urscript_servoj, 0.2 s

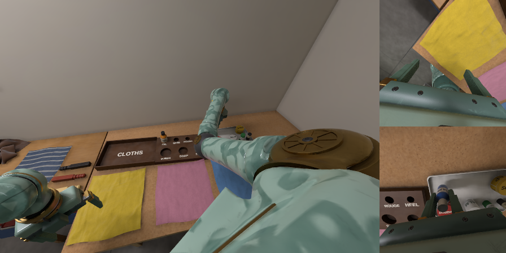R joints 52 6 62 77 94 130 93, 429 -550 75, 0 -1 -100, -41 -91 1, 29. L joints 83 36 -93 111 108 -102 107, 416 132 135, 0 0 -100, -1 -100 0, 110. Torso joints 360. Base. Head -43 43. Camera 119 -57 602, 54 -50 -68, -68 -73 0
servoj([0.9102, 0.1024, 1.0756, 1.3441, 1.6480, 2.2719, 1.6197]) # right
rq_move(188) # right
servoj([1.4490, 0.6315, -1.6164, 1.9433, 1.8841, -1.7748, 1.8698]) # left
rq_move(0) # left
set_torso([0.360])
set_base([0.000, 0.000, 0.0000])
set_head([-0.7497, 0.7493])

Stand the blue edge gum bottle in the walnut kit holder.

servoj([0.9503, 0.0593, 1.0556, 1.4031, 1.5333, 2.3618, 1.5534]) # right
rq_move(197) # right
servoj([1.4484, 0.6324, -1.6159, 1.9429, 1.8836, -1.7741, 1.8681]) # left
set_base([0.000, 0.000, 0.0001])
set_head([-0.7485, 0.7496])
